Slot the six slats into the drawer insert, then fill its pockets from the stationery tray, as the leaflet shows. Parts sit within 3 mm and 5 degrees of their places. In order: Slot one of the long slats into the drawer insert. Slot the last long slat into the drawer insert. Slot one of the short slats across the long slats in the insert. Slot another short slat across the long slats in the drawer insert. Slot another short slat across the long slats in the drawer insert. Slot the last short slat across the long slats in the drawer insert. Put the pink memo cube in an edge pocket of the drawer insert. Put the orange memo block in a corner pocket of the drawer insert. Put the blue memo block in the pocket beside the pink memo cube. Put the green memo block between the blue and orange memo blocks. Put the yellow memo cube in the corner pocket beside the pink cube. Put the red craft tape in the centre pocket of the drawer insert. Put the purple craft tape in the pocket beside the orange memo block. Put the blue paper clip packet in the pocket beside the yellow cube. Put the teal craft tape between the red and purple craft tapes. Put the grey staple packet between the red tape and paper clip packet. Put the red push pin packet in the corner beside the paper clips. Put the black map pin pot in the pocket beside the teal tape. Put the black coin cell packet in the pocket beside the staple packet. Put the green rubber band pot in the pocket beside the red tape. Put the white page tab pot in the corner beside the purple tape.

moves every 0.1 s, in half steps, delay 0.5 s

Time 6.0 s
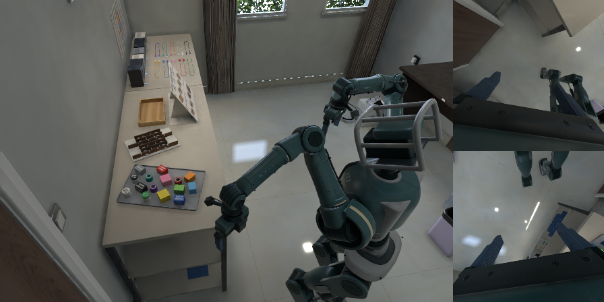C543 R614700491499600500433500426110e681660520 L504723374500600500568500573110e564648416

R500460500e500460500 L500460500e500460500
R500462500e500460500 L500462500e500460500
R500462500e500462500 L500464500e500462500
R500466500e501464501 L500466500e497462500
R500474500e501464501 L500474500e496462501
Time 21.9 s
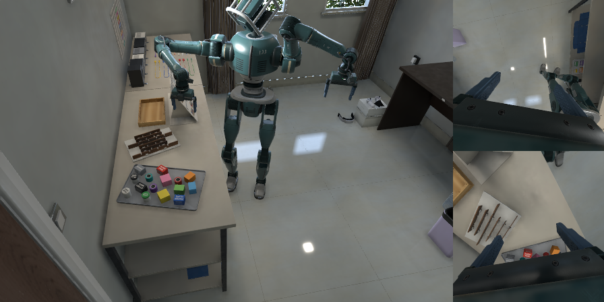C543 R440734578500600500598500479110e407668645 L640699555500600500402500521110e574623585

hold
hold
R485512494500508500489
R465524487500516500472
R450536481500524500500
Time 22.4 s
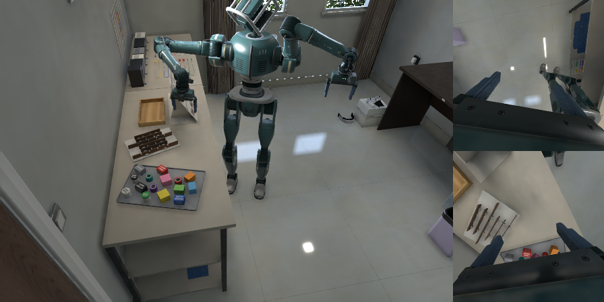C543 R441733578500600500598500480110e407668644 L640699556500600500402500521110e574623585

R442542478500528500469
R438546477500530500500
R437546474499532502469
R437544474499532502500e501522486
R437544474499530502470e502520484
R436544476499530502500e505512476
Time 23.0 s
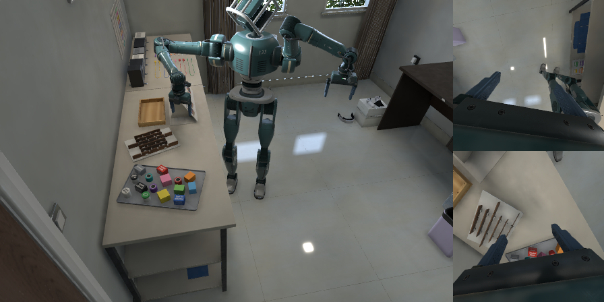C543 R434738575500600500595500469087e407670644 L640699556500600500402500521110e574623585

R436544476500532500472
R431550473500534500500
R423554469499536502489
R421556470499538502500
R427554472499536502500
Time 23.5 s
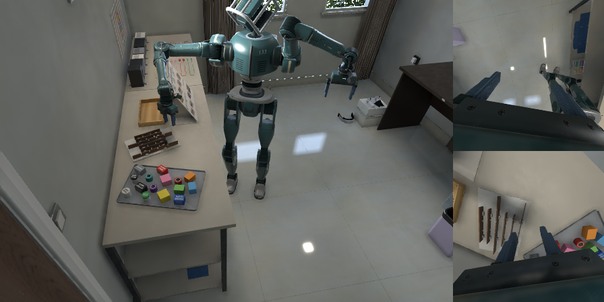C543 R417751568500600500582500442042e407674639 L640699556500600500402500521110e574623585

R452546481499524502500
R480534490499510502500
R495518496
hold
hold
